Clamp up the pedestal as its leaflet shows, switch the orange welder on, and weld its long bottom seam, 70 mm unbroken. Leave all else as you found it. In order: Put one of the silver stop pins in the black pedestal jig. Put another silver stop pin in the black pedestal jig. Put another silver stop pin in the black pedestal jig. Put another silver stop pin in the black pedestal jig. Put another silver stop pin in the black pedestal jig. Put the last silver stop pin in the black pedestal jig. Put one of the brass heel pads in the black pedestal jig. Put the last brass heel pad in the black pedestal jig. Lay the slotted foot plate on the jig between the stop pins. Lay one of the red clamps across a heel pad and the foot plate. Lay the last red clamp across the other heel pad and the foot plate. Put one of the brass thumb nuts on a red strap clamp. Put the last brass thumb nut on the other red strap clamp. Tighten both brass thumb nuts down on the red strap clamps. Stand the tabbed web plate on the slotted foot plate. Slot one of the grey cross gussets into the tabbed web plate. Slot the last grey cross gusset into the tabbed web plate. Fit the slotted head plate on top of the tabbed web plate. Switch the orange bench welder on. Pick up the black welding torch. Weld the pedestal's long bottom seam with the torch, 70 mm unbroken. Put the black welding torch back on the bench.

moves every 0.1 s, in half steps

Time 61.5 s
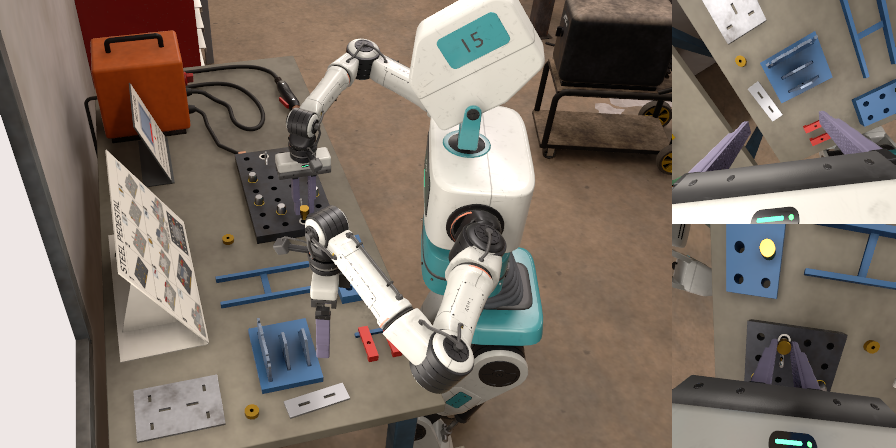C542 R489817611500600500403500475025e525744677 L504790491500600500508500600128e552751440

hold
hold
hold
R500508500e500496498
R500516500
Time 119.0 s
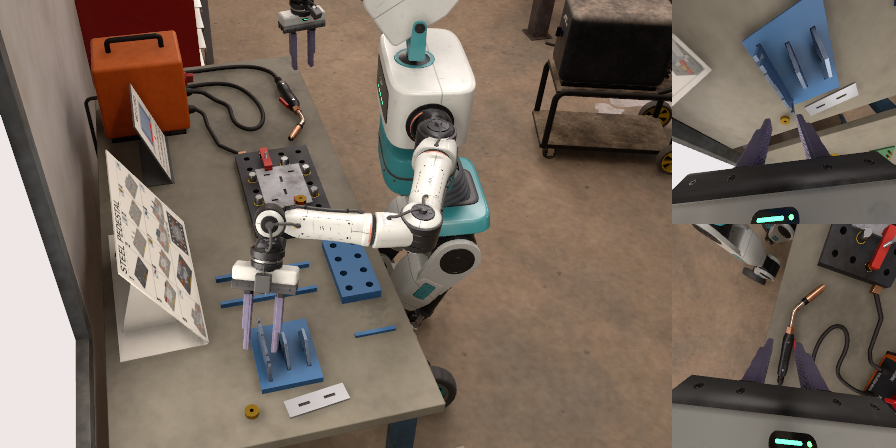C542 R485790746500600500408500461040e533747798 L470807488491587451599503488046e550756529

L482498398484524498500
L483502406486522498500
L483510422490516499500
L488528445492510501500
L492550473
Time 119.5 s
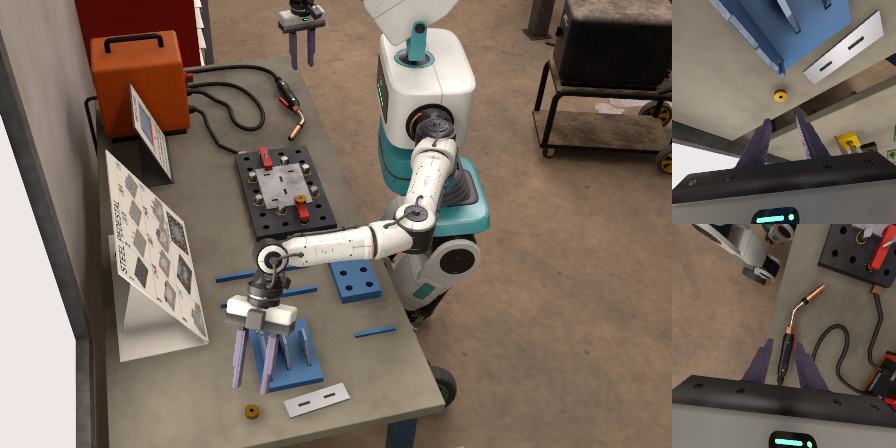C542 R485790746500600500408500461040e533747798 L467811467485582445596499474046e548758530

L495550491
hold
L496504503
hold
hold
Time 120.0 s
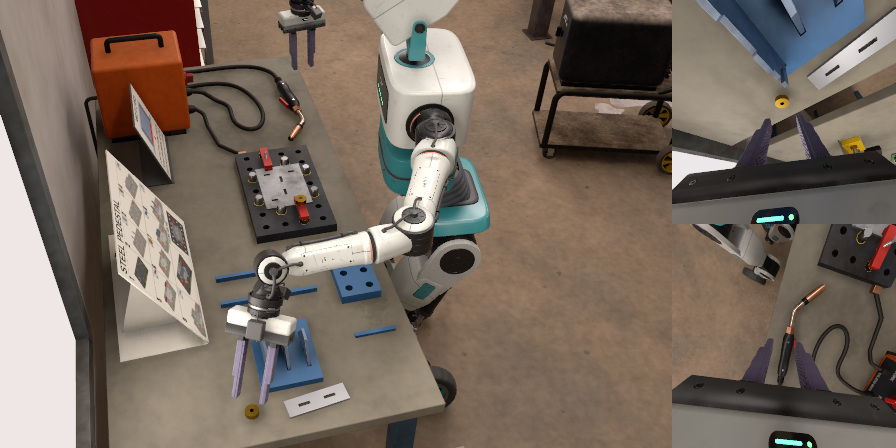C542 R485790746500600500408500461040e533747798 L466816467485582445596500473046e547759530

hold
L500520498
L502536498
L500540498
L500538500
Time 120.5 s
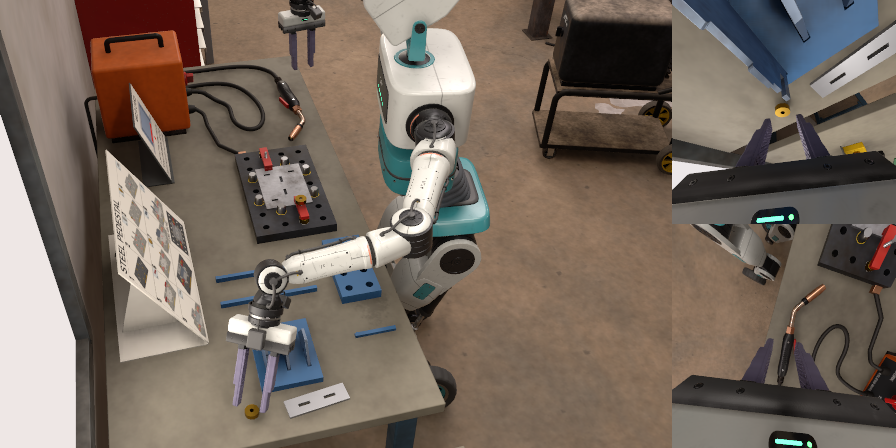C542 R485790746500600500408500461040e533747798 L466824467485582445596500473046e547761530

L500536500
L502532500
L500518500
hold
hold
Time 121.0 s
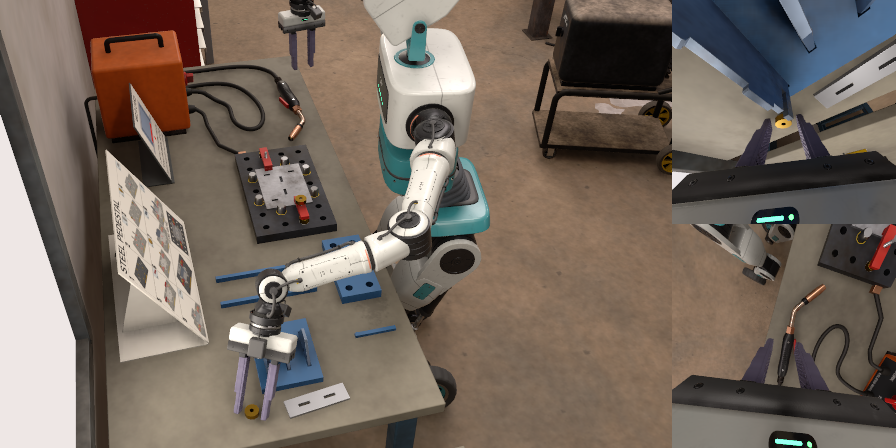C542 R485790746500600500408500461040e533747798 L467829467485582445596500473046e546762530

L500500500
L500500500500500500470
hold
hold
hold
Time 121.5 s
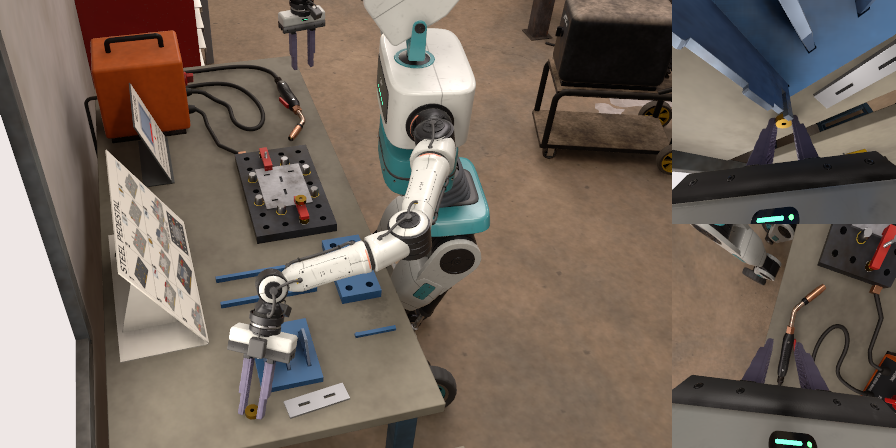C542 R485790746500600500408500461040e533747798 L467829467485582445596500473027e546762530

hold
hold
L500494500
L500464500
L499430504
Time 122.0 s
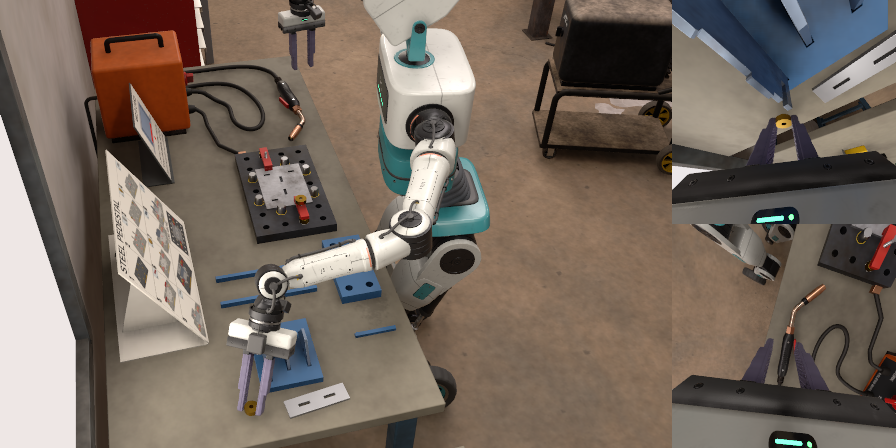C542 R485790746500600500408500461040e533747798 L466824467484582445596500473027e547762530

L501422520
L499432538500502500500
L497456563500508500500
L494476584500516500500
L494492598500518498500
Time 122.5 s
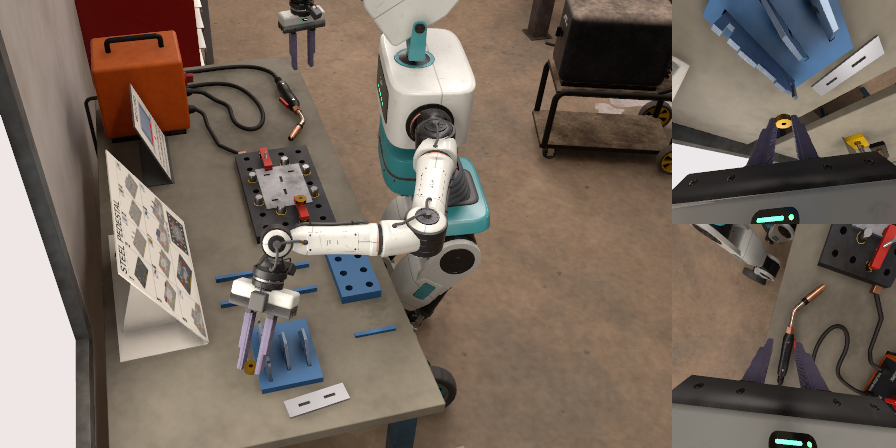C542 R485790746500600500408500461040e533747798 L466810483479581446594500465027e553758528

L494498604502516498500
L493500606502516500500
Re502500500 L493502606502516500500e508492499
L495502606502516500500
L493500606502516500500
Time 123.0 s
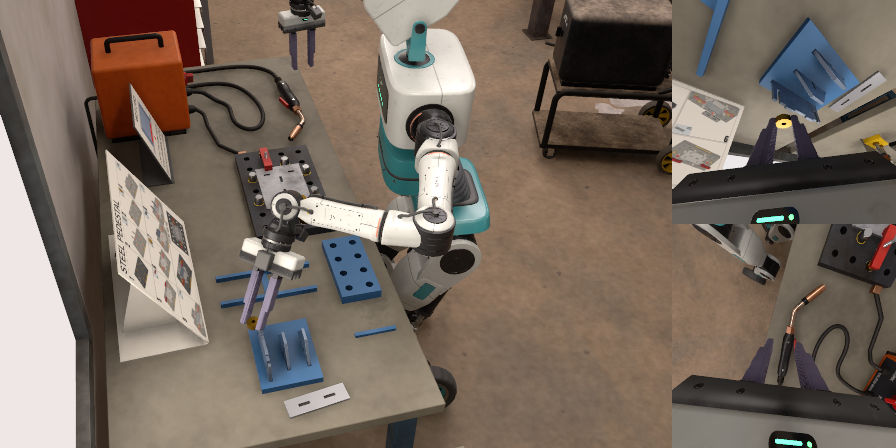C542 R485790746500600500408500461040e533747798 L465809512471581449587500451027e557757528

L493502606502516498500
L493500606502516498500
L493500608502514500500
L493500608502514500500
L495500606502516498500
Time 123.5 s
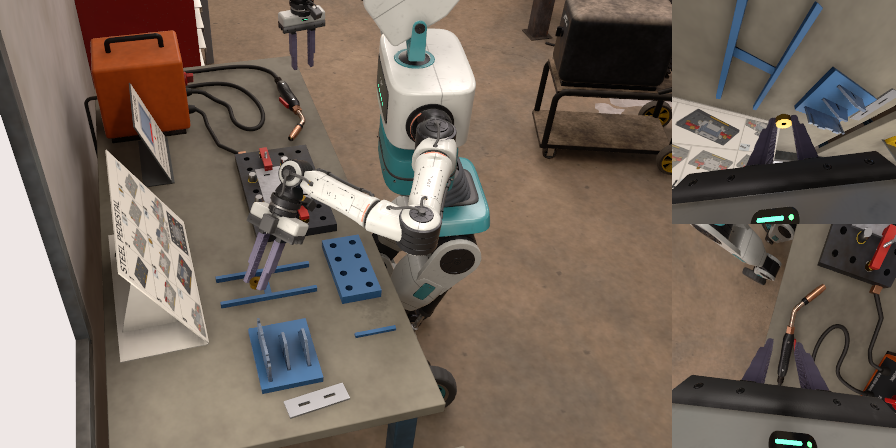C542 R485790746500600500408500461040e533747798 L464809541465582454579500439027e550758529

L494500604502516498500
L492498604500516500500e447496512
L493498606500516500500e440494517
L495498606502516500500e435496523
L494500604502516500500e432500530
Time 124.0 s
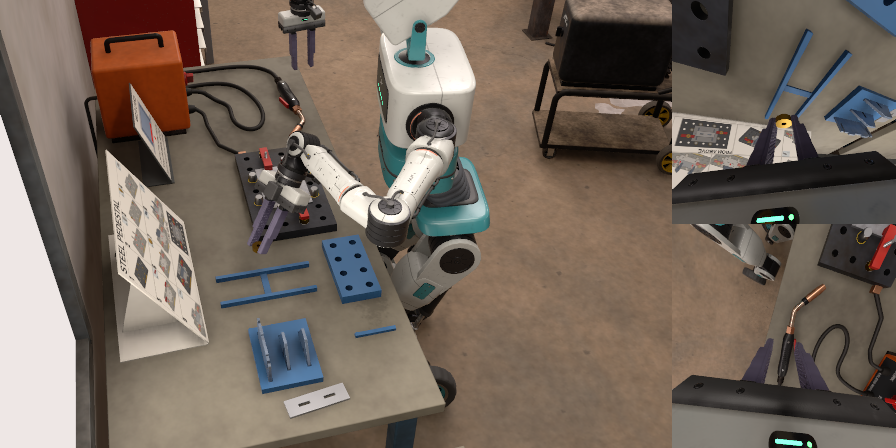C542 R485790746500600500408500461040e533747798 L463809570459582460569500428027e535757534

L492498604500516500500e426498537
L495498606500516500500e423498543
L495498606500516500500e428496551
L494498604502514500500e427494557
L493498606502514500500e430474562
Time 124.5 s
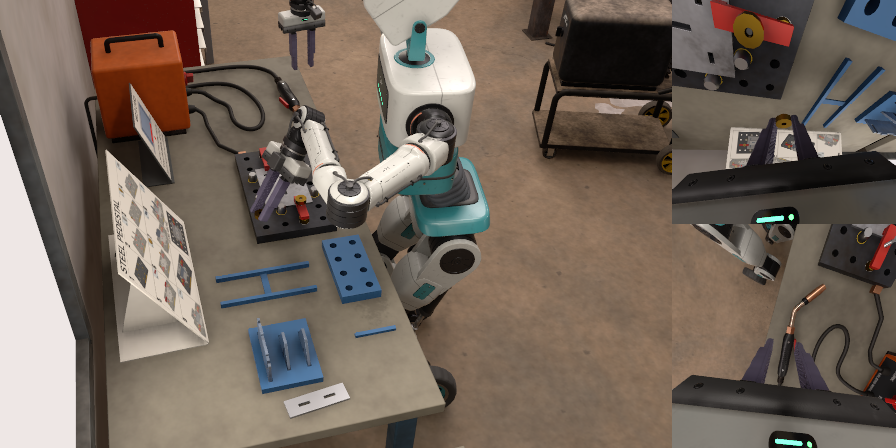C542 R485789746500600500408500461040e533747798 L461808599453582467558500419027e515756547

L493498606502516500500e437452567
L495498606500516500500e441458571
L495496606500516500500e446460578
L495498606500516500500e452468577
L494496604502516500500
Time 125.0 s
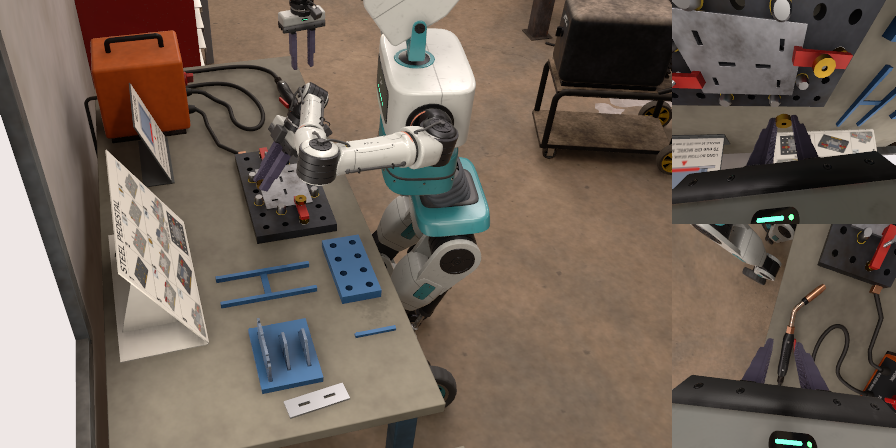C542 R485789746500600500408500461040e533747798 L461808628449582474546500411027e499745569

L495498606502516500500
L495498606502516500500
L495498606500518500500
L496498604500518500500
L498498597502518502500
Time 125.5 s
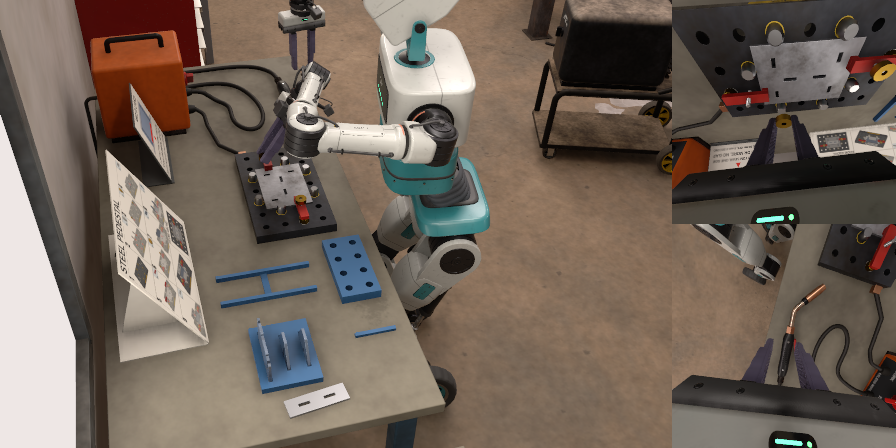C542 R485790746500600500408500461040e533747798 L460807657446582482531499405027e491745593

L496500587502518502500
L495510567
L497518549
L499514524
L501504506
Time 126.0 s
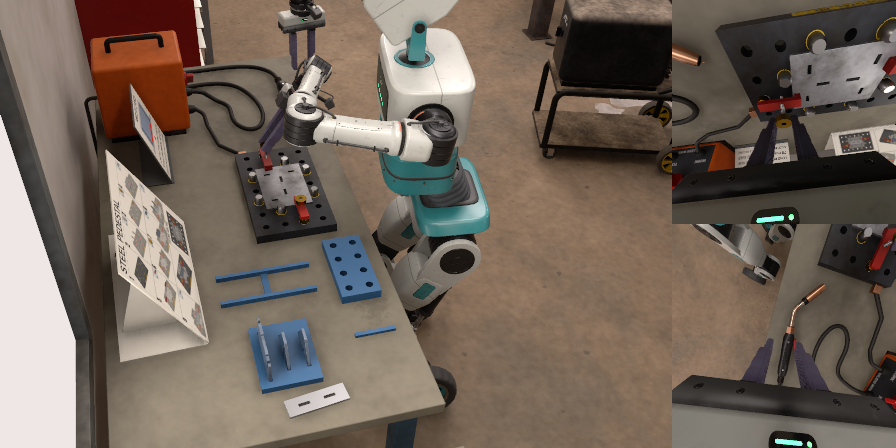C542 R485790746500600500408500461040e533747798 L459810671445582485526500403027e490747606

L500500500500502500500
hold
hold
L500510498
L500520498
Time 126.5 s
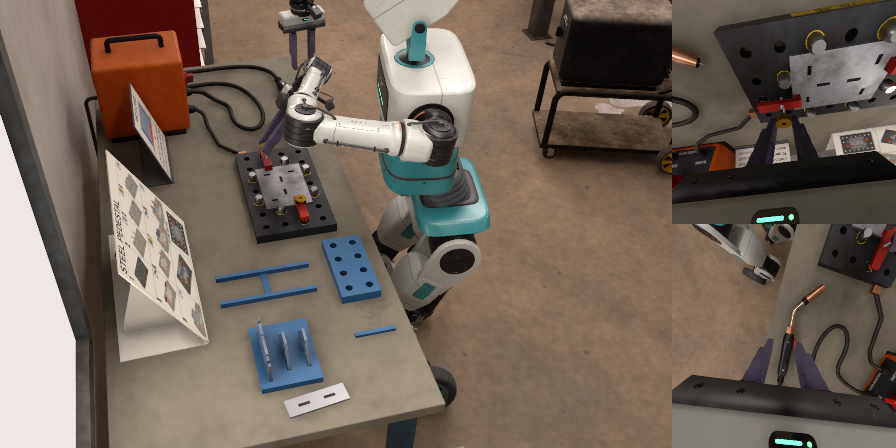C542 R485790746500600500408500461040e533747798 L459811671445582486525500403027e490748606

L500526500
L500524500
L500516500
hold
hold
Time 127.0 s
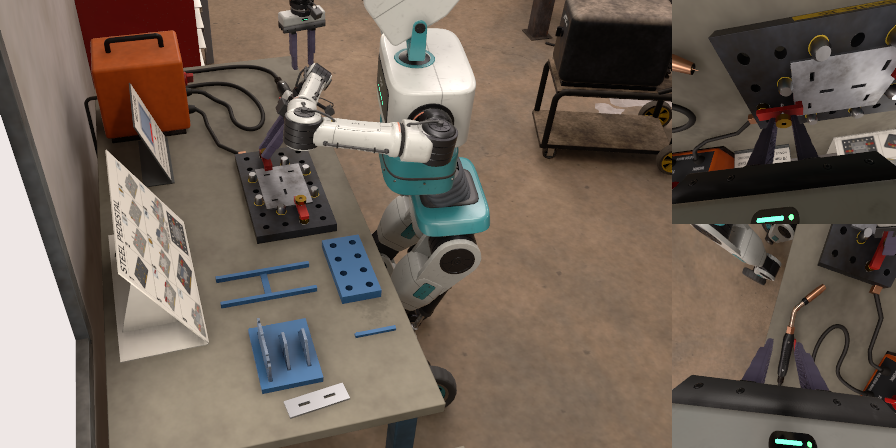C542 R485790746500600500408500461040e533747798 L459815671444582486525500403027e489750606

R500500500500500500503 L500502500500500500515
hold
hold
hold
hold
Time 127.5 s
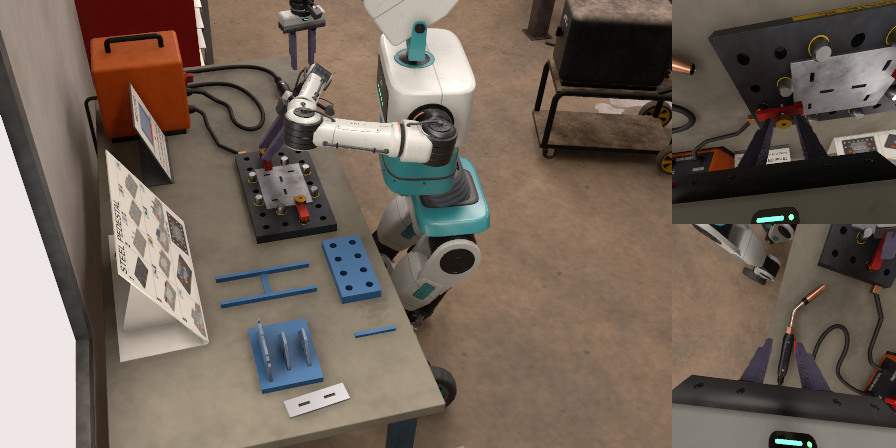C542 R485790746500600500408500461043e533747798 L459816671444582486525500403042e489750606

hold
L500494498
L503468492502498500500
L506444485502492500500e505464491
R500500500 L511456478503466495500e508450513
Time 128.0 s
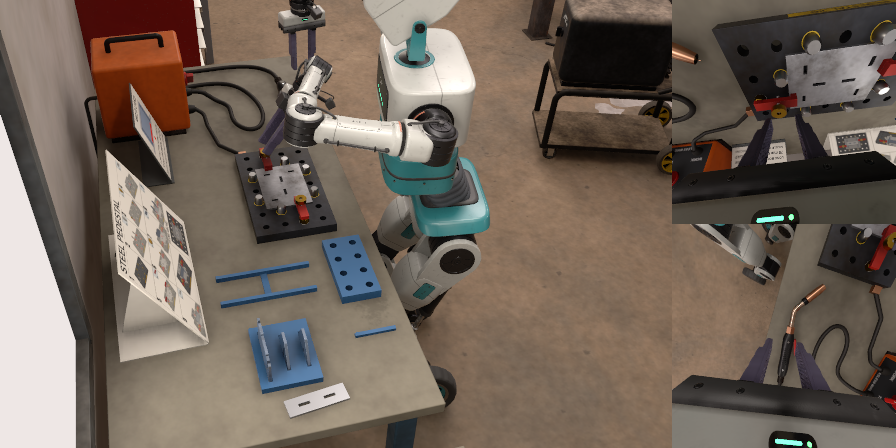C542 R485789746500600500408500461043e533747798 L460808668446582484531501405042e490746605

L516482473505438493500e511444537
L518496469507426493500e514446538
R499500496500498500500 L520498467507426493500e514454530
R493506477500484500500 L523500464509428491500e509472521
R488510457500470500500 L526500466509428491500e507480509
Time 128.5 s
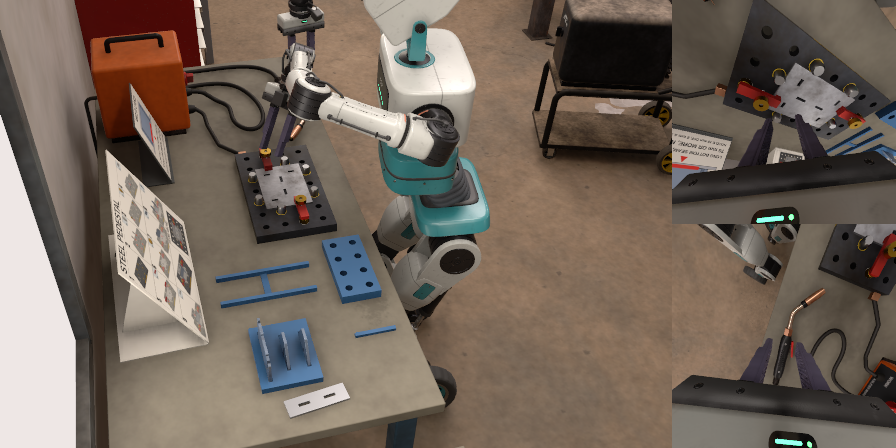C542 R484790743500600500411500454043e532747797 L466807659473588461584502446042e493734612

R485512448500464500500 L524502466507428493500e506484499
R484512446500462500500 L524502468507428495500e501496490
R485514448500462500500 L524502470510428499500e497504476
R485514448498464500500 L522502473510428503500
R485512448498464500500 L520500473510428503500
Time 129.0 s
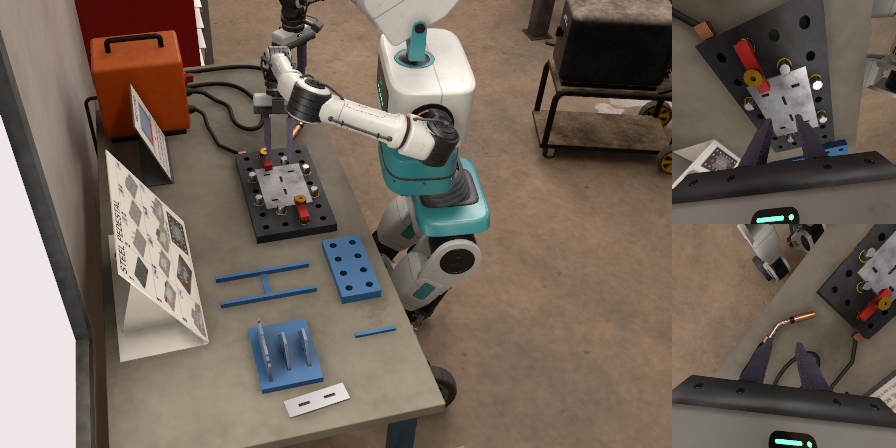C542 R479794729500600500433500426043e520743791 L472807651503592461599502512042e493733608

R485512448500462500500 L520500473510428503500
R484512446500462500500 L521502475510428503500e503500447
R484512446498464500500 L521502475510428503500e506496443
R485512448498464502500 L519500477509428505500e510496440
R485512448500464502500 L517500477507428507500e515496435
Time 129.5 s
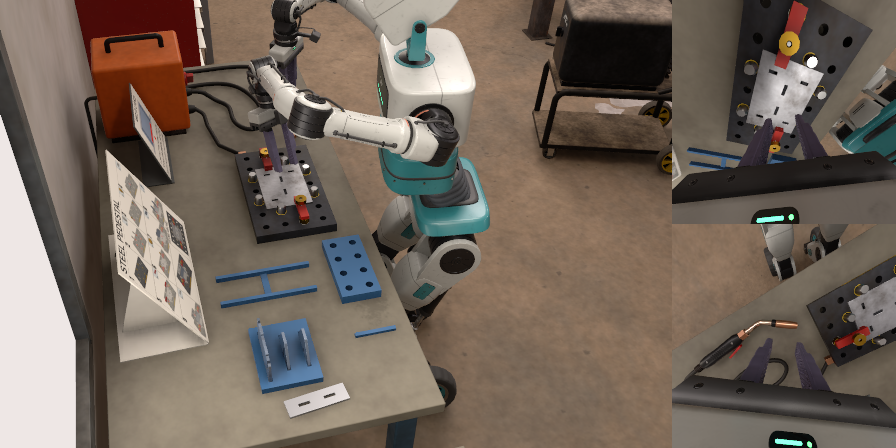C542 R475797714500600500464500407043e508741782 L477807644521596479568502573042e494733593

R485512448500464500500 L515500476505428507500e519492437
R485512448498462500500 L514500474503428508500e521494436
R485514448498464500500 L513502476501428510500e523500436
R485512448500464500500 L513500476501428510500e528496438
R485512448500464500500 L512500474501428510500
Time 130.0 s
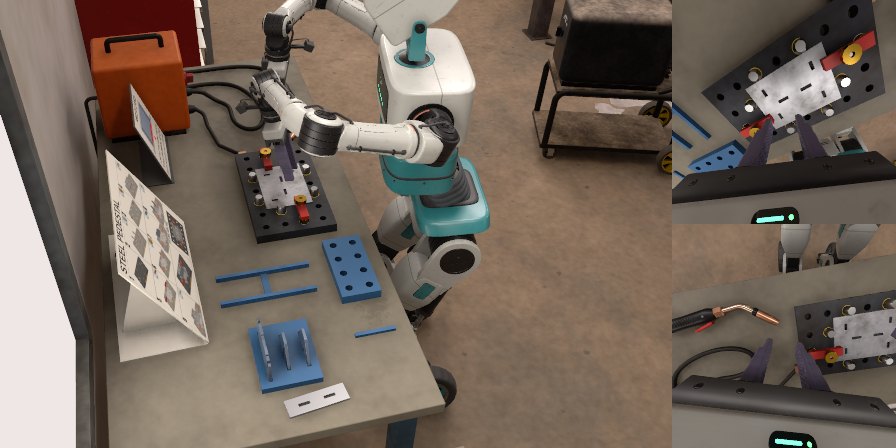C542 R470801699501600500498500400043e497741770 L481807637520598497506502600042e500731575

R485512448498464502500 L511500474501428510500
R485514448498462502500 L511500474499426510500
R485514448500462500500 L510500472497426508500e538482456
R485512448500464500500 L510500470495428507500e538476466
R485512450500464500500 L510500470493428507500
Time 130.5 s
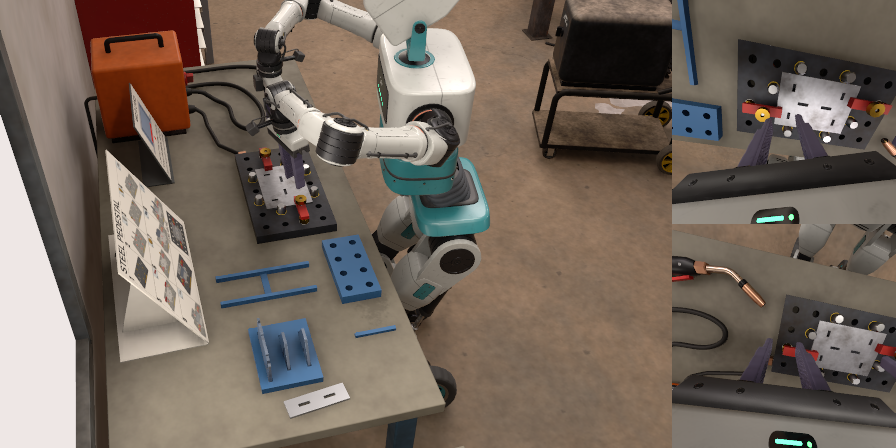C542 R465804685501600501534500406043e489743757 L484808629510599505440502580042e510727561

R488512455498464502500 L512500470491428507500
R488510459498464502500 L512502470491428505500
R491510465498464500500 L508502473491428505500
R492514469500466500500 L507506477493432507500e521478493
R490528469500480502500 L509522479495450505500
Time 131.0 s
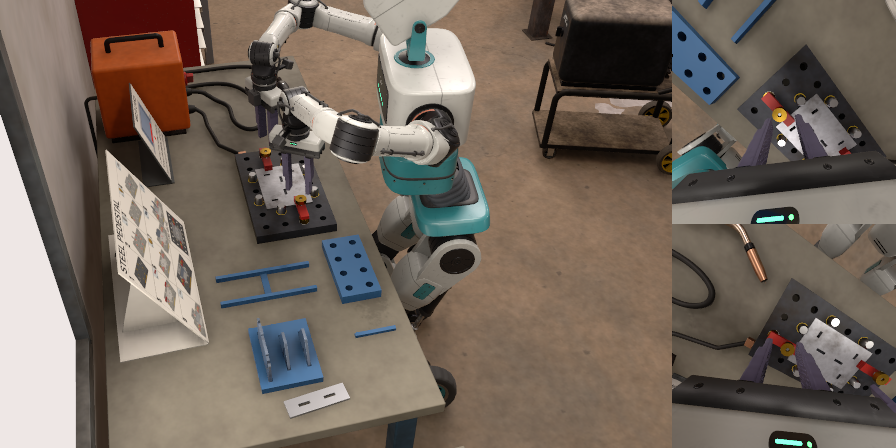C542 R462808675500600500562500422043e485745747 L486809622501600501404500527042e517722557

R489542467 L509538480496468503500
R493548479500500500500 L504544487
R497542492 L501538496
R500524500498500500500 L500520500500500500500
L500506500
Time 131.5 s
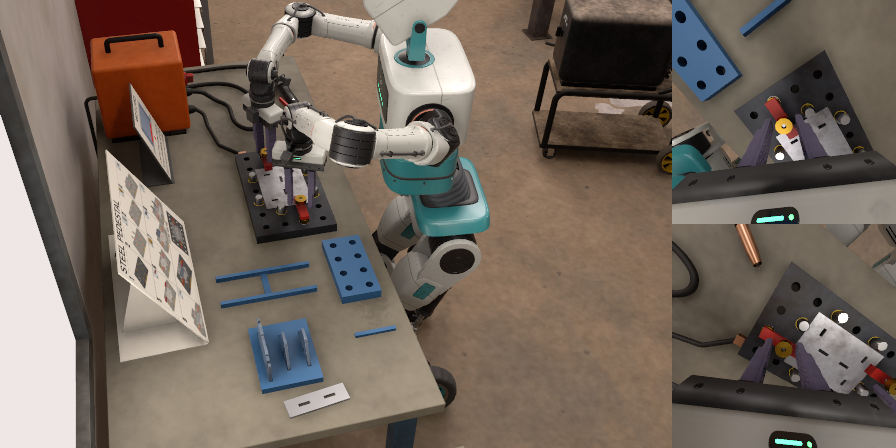C542 R461818671500600500563500422043e483750743 L487818620500600500401500517042e516724556

hold
hold
R500500502500500500473 L500500500500500500474
hold
R500500500
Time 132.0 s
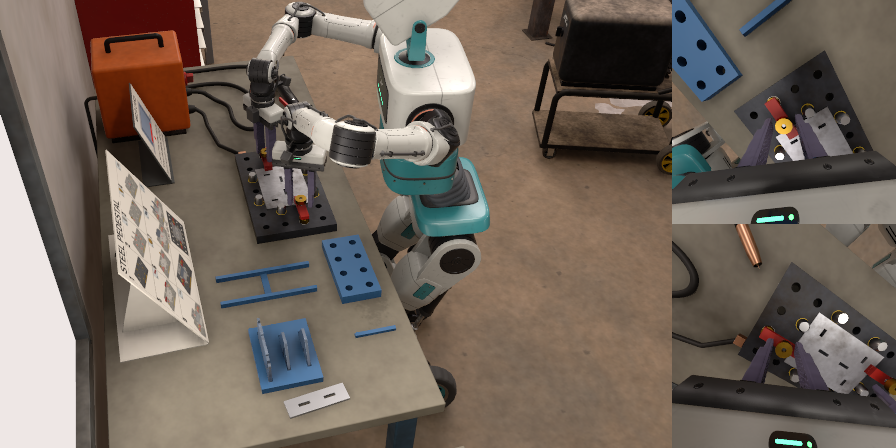C542 R461818671500600500563500422030e483750743 L487818620500600500401500517041e516724556

hold
hold
hold
R500500500500506500500 L500500500500508500500
R500500500500542500500 L500500500500544500500
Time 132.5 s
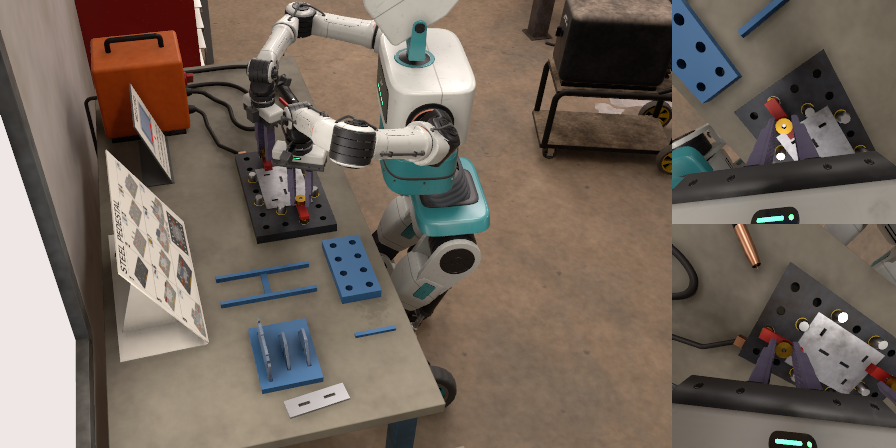C542 R461818671500600500558500419029e483750743 L487818620500600500403500524028e516725556

R500500500500582500500e502490498 L500500500500582500500e497510496
R500500500500598500500 L500500500500600500500
R500500500500600500500 L500500500500602500500
R500500500500600500500 L500500500500602500500e499514492
R500500500500600500500 L500500500500604500500
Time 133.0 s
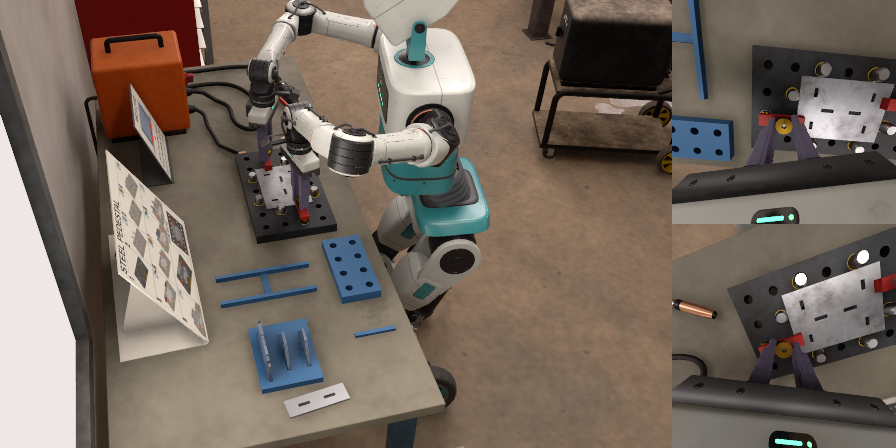C542 R461818671500600500470500405029e483748743 L487818620500600500462500592028e516729554

R500500500500602500500 L500500500500604500500
R500500500500602500500 L500500500500602500500e499510496
R500500500500600500500e502486500 L500500500500602500500
R500500500500600500500 L500500498500604500500
R500500500500602500500 L500500498500604500500
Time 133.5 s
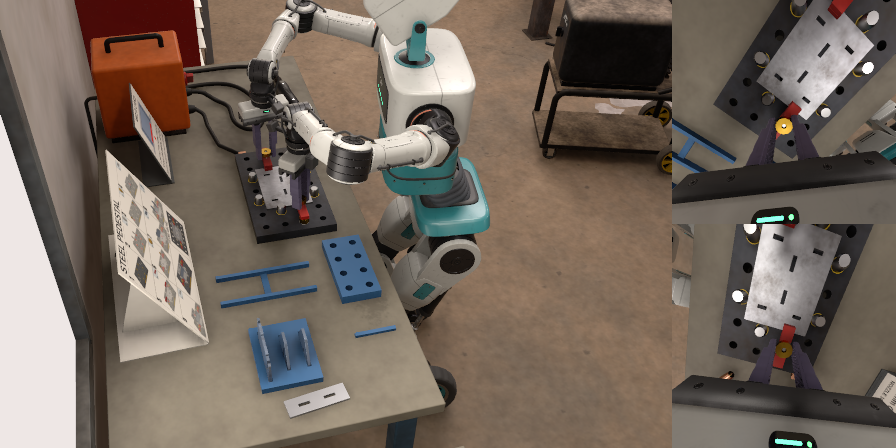C542 R461818671500600500405500470029e484746743 L487818620500600500556500583028e515732553

R500500500500602500500 L500500498500604500500e499510496
R500500500500600500500 L500500498500602500500
R500500500500600500500 L500500498500602500500
R500500500500600500500 L500500498500602500500e499510496
R500500500500602500500 L500500498500604500500
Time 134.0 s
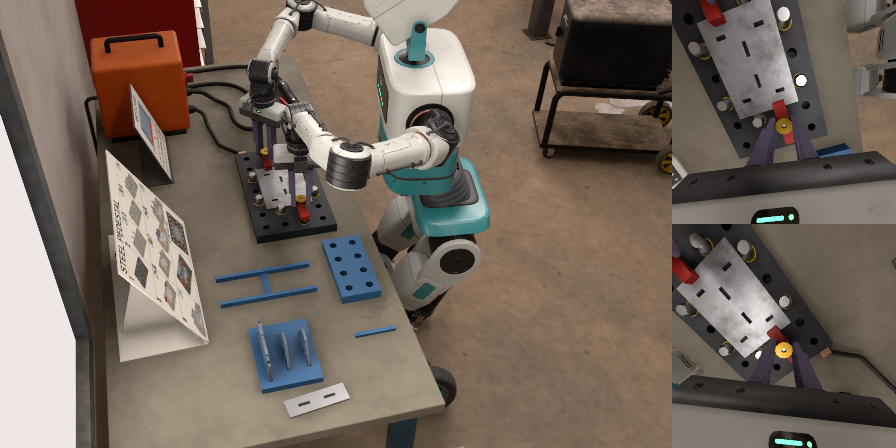C542 R461818671500600500421500561029e484744742 L487818620500600500600500500027e515736552

R502500500500602500500 L500500498500604500500
R502500500500600500500e502484500 L500498498500602502500e502508498
R502500500500600500500 L500498498500602500500
R502500500500600500500 L498498498500604500500
R502498500500600500500 L498498498500604500500e501508494
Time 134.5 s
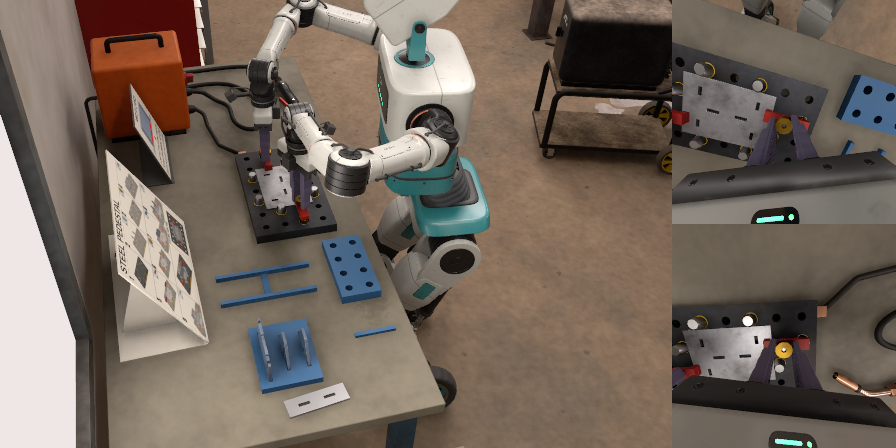C542 R461818671500600500505500600029e484741742 L487818620500600500555500416027e514739551

R502498500500602500500 L498498498500602500500
R502498500500602500500 L498498498500602500500e500506498
R502498500500600500500 L498498498500604500500
R502498500500600500500 L498498498500604500500e500506498
R502498498500600500500 L498498498500602500500
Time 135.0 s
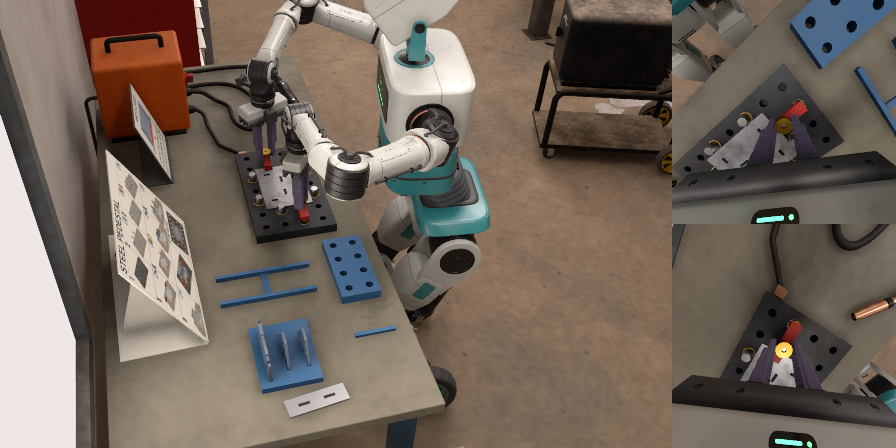C542 R461818671500600500585500553029e485738741 L487818620500600500461500408027e514741551

R502498498500600500500 L498498500500602500500
R502498498500594500500e505480495 L498498500500596500500e500504498
R500498498500558500500 L498498500500560500500
R500498498500520500500
hold
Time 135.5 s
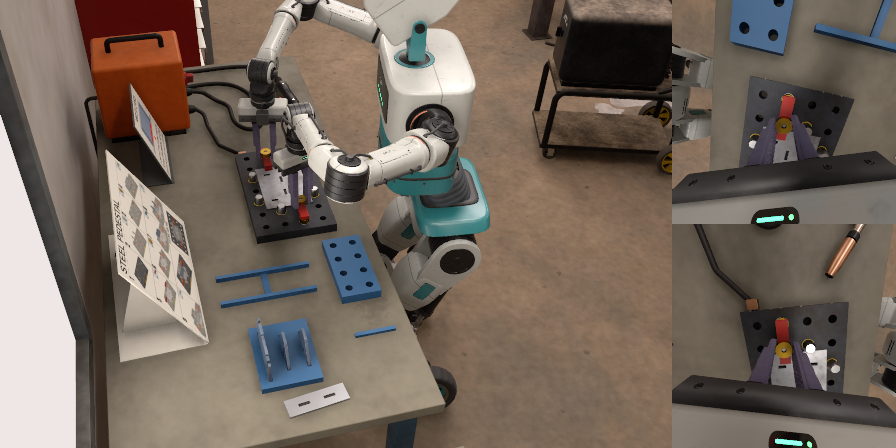C542 R461818671500600500600500501029e486735740 L487818620500600500418500443027e514742550

L498498500500500500500
hold
R500498498500500500515 L498498500500500500515
R500498498500500500509 L498498500500500500511
hold
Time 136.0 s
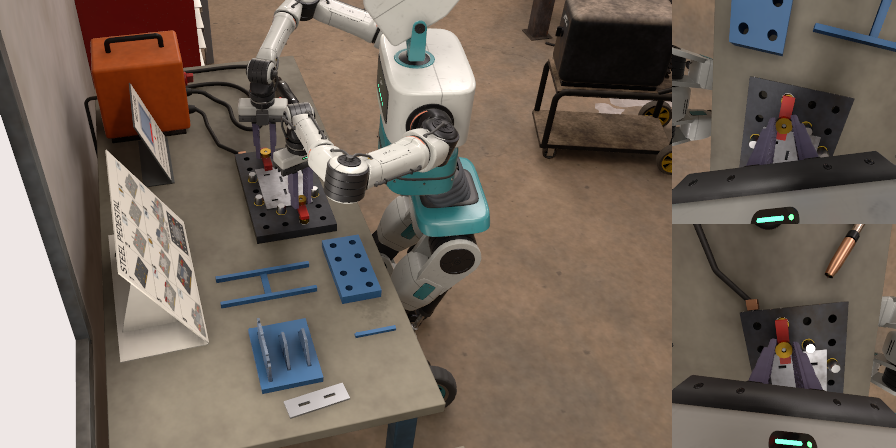C542 R461818671500600500600500501029e486735740 L487818620500600500418500443027e514742550

hold
hold
hold
R500500502500492500500 L502500500500492500500
R500500502500454500500 L502500500500454500500
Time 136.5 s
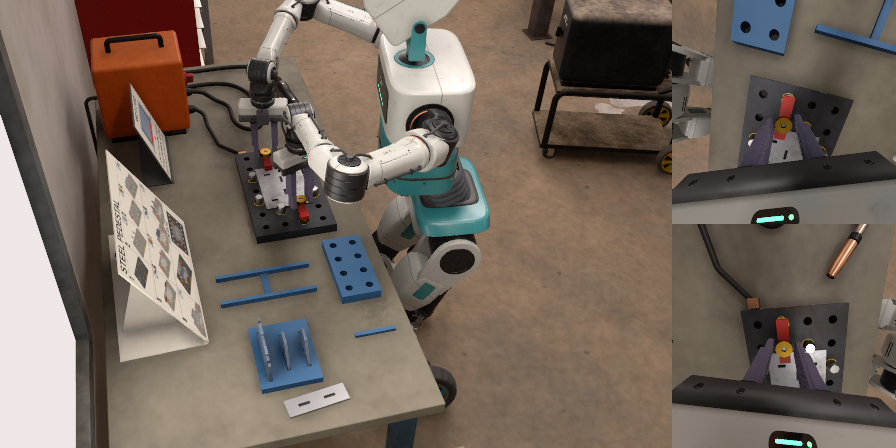C542 R461818671500600500600500508038e486735740 L487818620500600500422500437038e514742550

R500500500500414500500 L500500500500414500500e502492500
R500502500500396500500 L500500500500396500500
R500500500500392500500 L500500500500392500500
R500500500500392500500 L500500500500392500500e502486502
R500500500500392500500 L500500500500394500500
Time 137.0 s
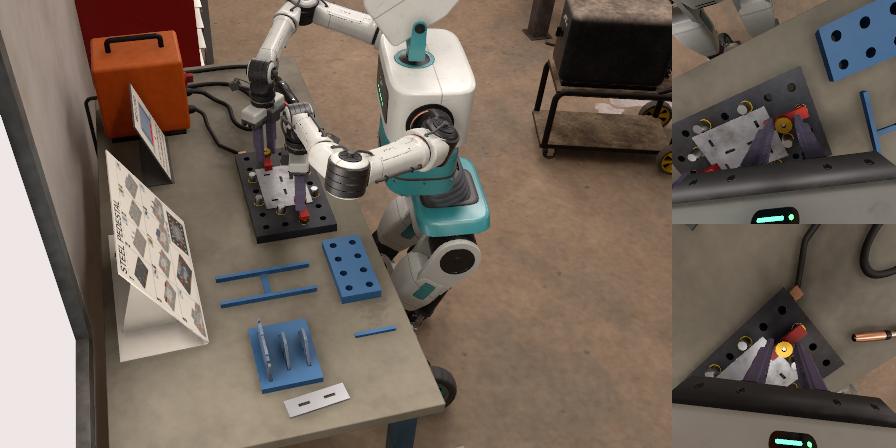C542 R461818671500600500548500588038e485739741 L487818620500600500509500400038e514740551

R500500500500392500500 L500500500500394500500
R500500500498392500500 L500500500500392500500e502488502
R500500500498392500500 L500500500500392500500
R500500500500392500500 L500500500500394500500
R500500500500394500500e498508498 L500500500500394500500
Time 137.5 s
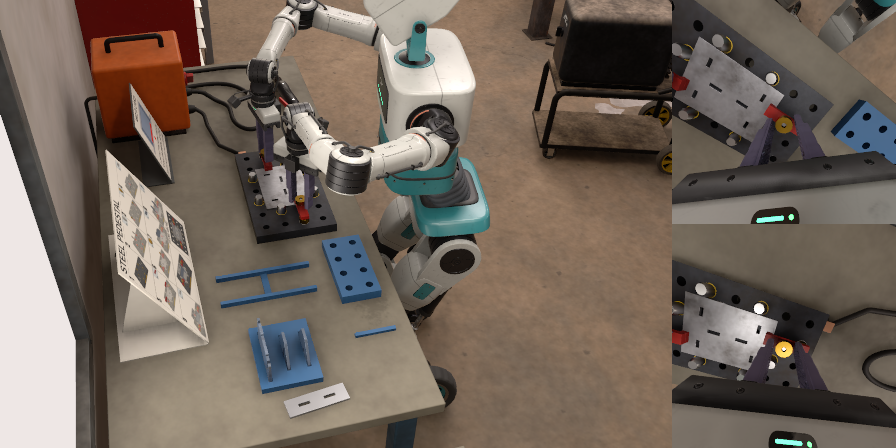C542 R461818671500600500450500586038e484743742 L487818620500600500590500456038e515738551

R500500498500394500500 L500500500500392500500
R500500500500392500500 L500500500500392500500e501484506
R500500500500392500500 L500500500500392500500
R500500500500392500500 L500500500500394500500
R500500500500392500500 L500500500500394500500e501488506
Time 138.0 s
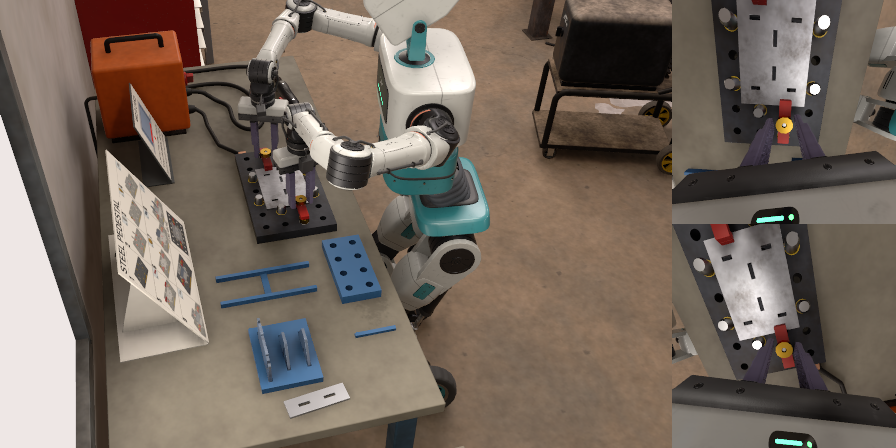C542 R461818671500600500400500502038e484746742 L487818620499600500585500553038e515735552

R500500500500392500500 L500500500500392500500
R500500502500392500500e500502502 L500498500500392500500e501484506
R500500500500394500500 L500500500500394500500
R500500500500394500500 L500500500500394500500
R500502500500392500500 L500500500502392500500e503486506
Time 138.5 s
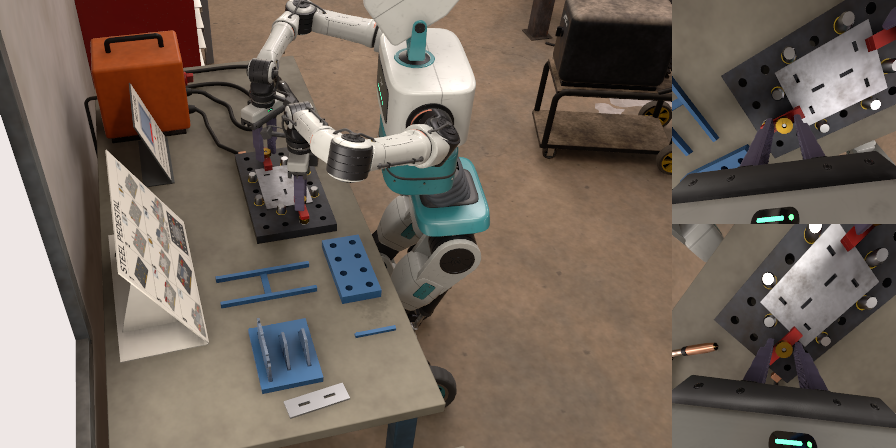C542 R461818671500600500446500416038e483748743 L487818620500600500498500600038e515731553

R500500500500392500500 L500500500502392500500
R500500500500392500500 L500500500500394500500
R500500500500392500500 L500500500500394498500e501482510
R500500500500392500500 L500500500500392500500
R500500500500392500500 L500500500500392500500
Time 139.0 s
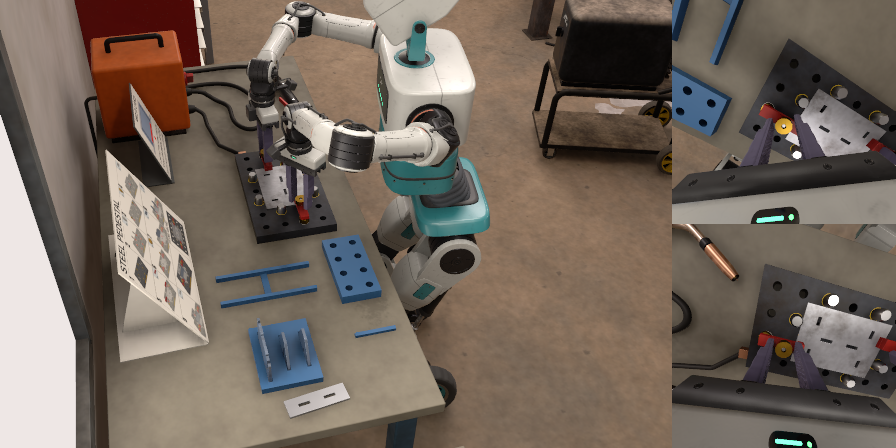C542 R461818671500600500545500411038e483750743 L487818620500600499414500551038e516726555

R500500500500394500500 L502500500500394500500e505482505
R500500500500400500500 L500500500500400500500
R500500500500438500500 L500498500500438500500
R500500500500478500500 L500500500
hold
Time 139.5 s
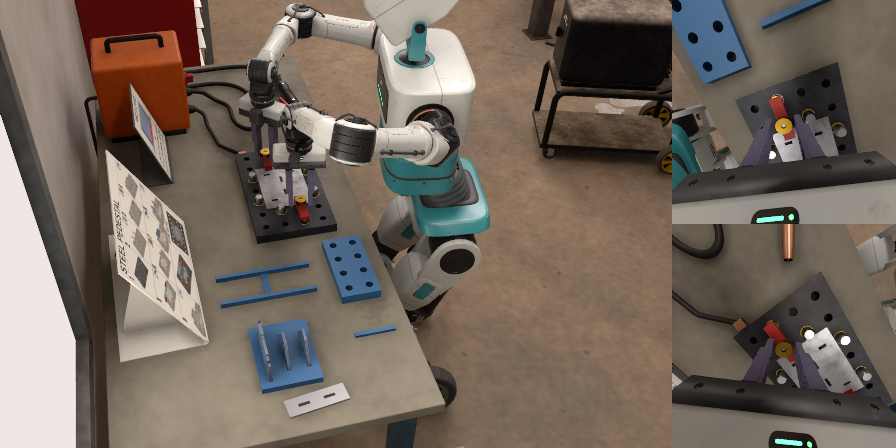C542 R461818671500600500587499451038e483751743 L487818620501600500400501495038e516724556

L500500500500500500500
hold
R500500500500502502478 L500500500500500500478
hold
R500500500500500500500
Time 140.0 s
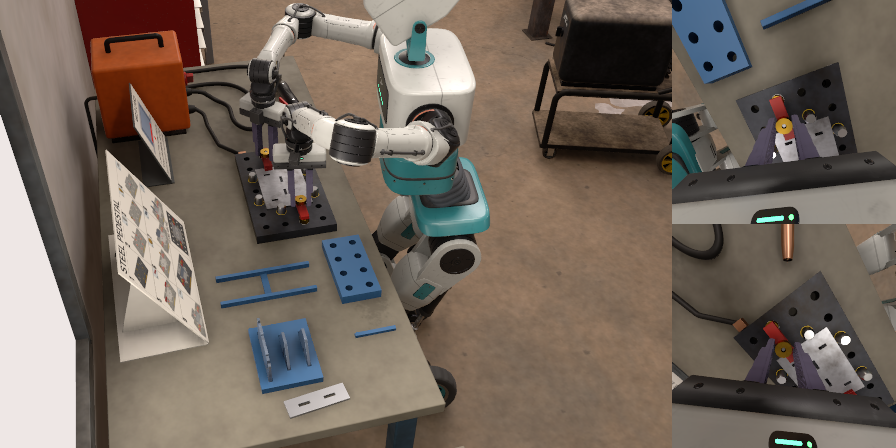C542 R461818671499600500587500450028e483751743 L487818620501600500400501495029e516724556

hold
hold
hold
R500500498500508500500 L498500500500508502500
R500500498500546500500e499492496 L498500500500546502500
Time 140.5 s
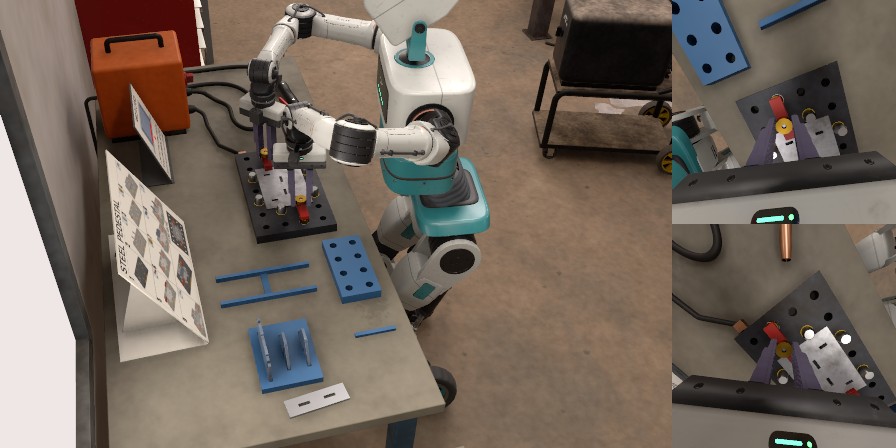C542 R461818671500600500583500444027e483751743 L487818620500600500400500502029e516724556

R500500498500586500500 L498500500500586500500
R500500500500604500500 L500500500500602500500e499514494
R500500500500608498500e502490500 L500500500500606500500
R500500500500608498500 L500500500500608500500
R500500500500608500500 L500500500500608500500e497514492
